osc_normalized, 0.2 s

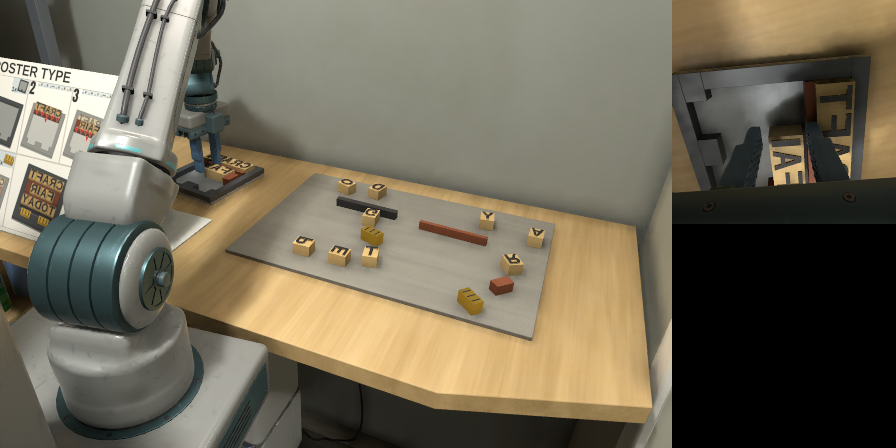R 617 197 36, 0 -1 -100, 96 -27 0, 38. Base. Camera -306 -354 503, 83 24 -51, 28 -96 2

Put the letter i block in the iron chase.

[0.000, 0.000, 0.000, 0.000, 0.000, 0.000, 0.20, 0.000, 0.000, 0.000]
